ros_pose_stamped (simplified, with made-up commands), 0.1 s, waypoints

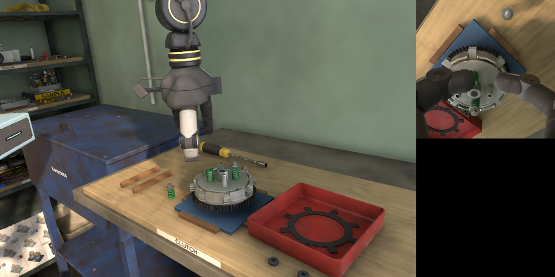R 643 14 133, 0 0 -100, -4 100 0, 21, tips 0 -24 158, 30 122 159, 0 20 159, -30 124 158. Camera 723 -590 371, -7 94 -32, 100 5 -7
pose: {position: {x: 0.6435, y: 0.0139, z: 0.1333}, orientation: {x: -0.020, y: 1.000, z: -0.002, w: 0.000}}
gripper: {position: 0.0210}
thumb: {thumb_x: 0.0000, thumb_y: -0.0241, thumb_z: 0.1576}
index: {index_x: 0.0303, index_y: 0.1221, index_z: 0.1593}
middle: {middle_x: 0.0000, middle_y: 0.0202, middle_z: 0.1595}
ring: {ring_x: -0.0303, ring_y: 0.1238, ring_z: 0.1579}

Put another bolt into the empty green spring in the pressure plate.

pose: {position: {x: 0.5975, y: 0.0373, z: 0.0940}, orientation: {x: 0.033, y: 0.999, z: -0.001, w: 0.001}}
gripper: {position: 0.0186}
thumb: {thumb_x: 0.0000, thumb_y: -0.0225, thumb_z: 0.1574}
index: {index_x: 0.0303, index_y: 0.1221, index_z: 0.1588}
middle: {middle_x: 0.0000, middle_y: 0.0183, middle_z: 0.1589}
ring: {ring_x: -0.0303, ring_y: 0.1229, ring_z: 0.1585}
